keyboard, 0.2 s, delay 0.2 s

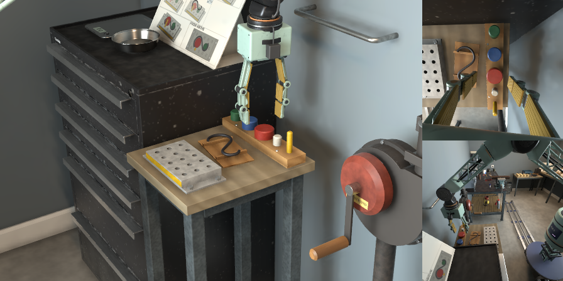R 112 789 1719, -2 100 -1, 92 3 39, 90. Camera 858, -1 45 89, 100 3 0

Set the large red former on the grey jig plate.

> f1 x10
